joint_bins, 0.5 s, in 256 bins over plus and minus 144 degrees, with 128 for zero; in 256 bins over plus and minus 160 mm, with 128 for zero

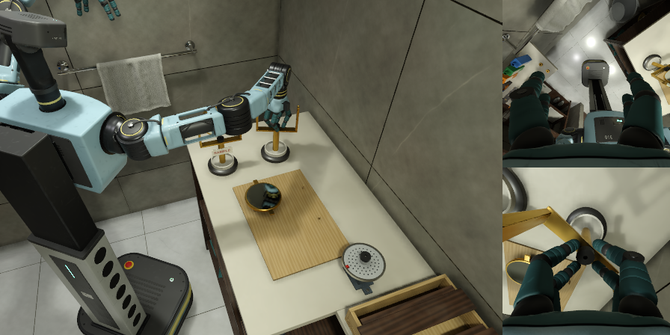R joints 102 60 -109 58 -81 85 -155, 531 -509 151, 0 0 -100, 88 -47 0, 17, tips 19 -16 131, 19 17 131, -19 16 131, -19 -17 131. L joints 145 7 -131 40 -33 115 -65, 492 148 514, 0 0 -100, 0 -100 0, 112, tips 19 66 131, 19 -66 131, -19 -66 131, -19 66 131. Torso joints 731. Base. Camera -524 -781 986, 67 24 -70, 33 -94 -1

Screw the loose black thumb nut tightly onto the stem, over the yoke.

128 128 128 128 128 128 133 0 128 132 129 128 124 128 128 124 128 128 132 128 128 128 128 128 128 128 128 255 128 128 128 128 128 128 128 128 128 128 128 128 128 128 128 128
